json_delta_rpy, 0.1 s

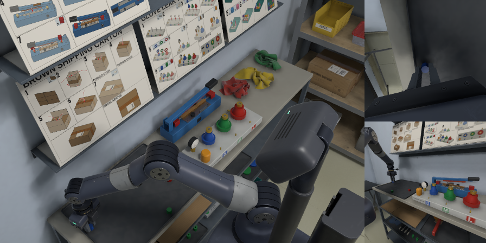R 547 351 871, 0 0 -100, 23 -97 0, 20. Base. Camera -157 665 2114, 45 -54 -71, -77 -64 0

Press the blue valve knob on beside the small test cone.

{"arm": {"position": {"x": -4.8, "y": -17.5, "z": 4.7}, "rotation": {"roll": -0.1, "pitch": 0.1, "yaw": 0.2}, "grip": 0.10}}
